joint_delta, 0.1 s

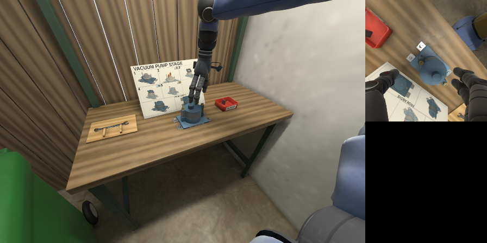R joints 137 38 -126 107 -73 35 13, 717 -246 160, -3 6 -100, -76 64 6, 129, tips 0 -77 178, 15 75 179, -15 75 179. Torso joints 497. Base. Head -13 39. Camera 139 -24 474, 76 -17 -63, -22 -98 0

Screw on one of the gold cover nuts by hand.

R487511520500500505589523t500488500i500513500m500513500 B500500500
